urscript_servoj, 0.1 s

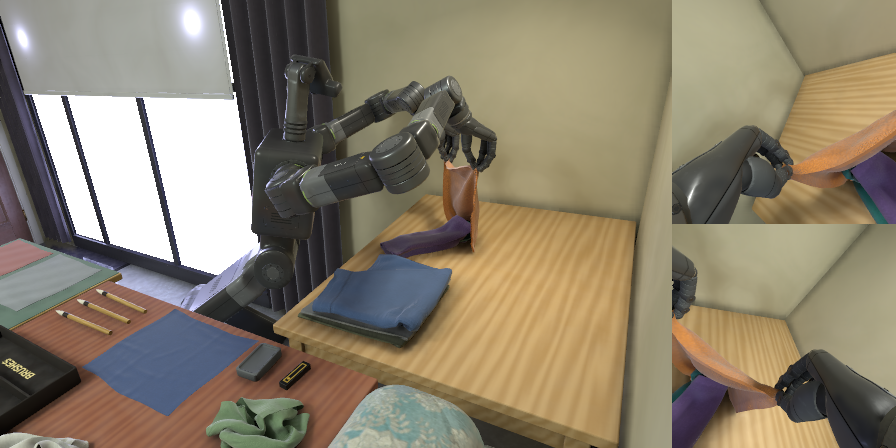R joints 124 37 -85 99 -96 82 -130, 545 -104 1044, 0 0 -100, 97 25 0, 0, tips 16 46 122, 22 57 127, 4 51 124, -12 48 121, -27 49 109. L joints 119 34 -82 109 73 -102 87, 512 115 1006, 0 0 -100, -96 -27 0, 0, tips 17 -47 121, 22 -59 126, 5 -53 125, -12 -48 122, -27 -50 110. Torso joints 170. Base. Camera 226 -1292 1413, -5 92 -40, 100 2 -7
servoj([2.1711, 0.6388, -1.4810, 1.7289, -1.6754, 1.4262, -2.2726]) # right
rq_move(255) # right
set_thumb([0.016, 0.046, 0.122]) # right
set_index([0.022, 0.057, 0.127]) # right
set_middle([0.004, 0.051, 0.124]) # right
set_ring([-0.012, 0.048, 0.121]) # right
set_little([-0.027, 0.049, 0.109]) # right
servoj([2.0847, 0.5849, -1.4337, 1.9092, 1.2781, -1.7779, 1.5163]) # left
rq_move(255) # left
set_thumb([0.017, -0.047, 0.121]) # left
set_index([0.022, -0.059, 0.126]) # left
set_middle([0.005, -0.053, 0.125]) # left
set_ring([-0.012, -0.048, 0.122]) # left
set_little([-0.027, -0.050, 0.110]) # left
set_torso([0.170])
set_base([0.000, 0.000, 0.0000])

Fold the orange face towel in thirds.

servoj([2.1650, 0.6304, -1.4837, 1.7085, -1.6801, 1.4200, -2.2839]) # right
set_thumb([0.018, 0.059, 0.116]) # right
set_index([0.020, 0.042, 0.121]) # right
set_middle([0.004, 0.048, 0.122]) # right
servoj([2.0808, 0.5834, -1.4367, 1.8892, 1.2701, -1.7695, 1.4993]) # left
set_thumb([0.021, -0.079, 0.101]) # left
set_index([0.020, -0.032, 0.114]) # left
set_middle([0.005, -0.042, 0.119]) # left
set_ring([-0.012, -0.049, 0.122]) # left
set_little([-0.028, -0.050, 0.110]) # left
set_base([0.000, 0.000, 0.0005])
